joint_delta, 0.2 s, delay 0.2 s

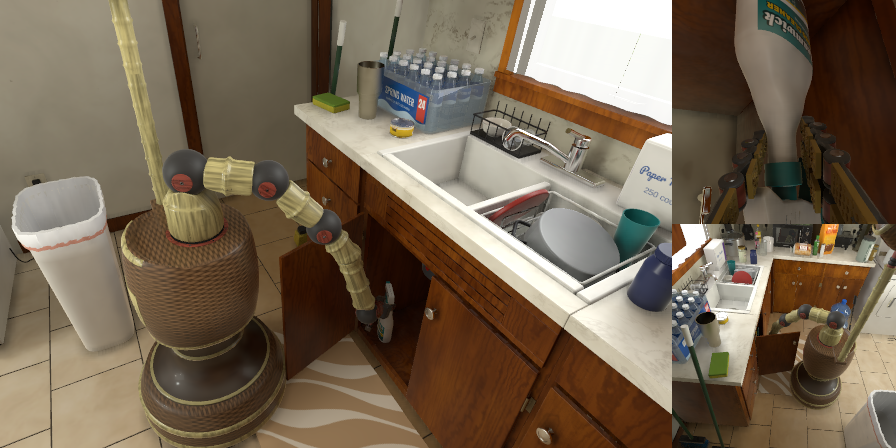R joints 26 96 29 37 -71 -48 21, 719 -119 231, 70 44 -57, -52 85 2, 34. Torso joints 26. Camera -130 -1106 1528, 41 71 -57, 87 -49 3

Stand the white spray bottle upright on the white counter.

R513391560582509484457487
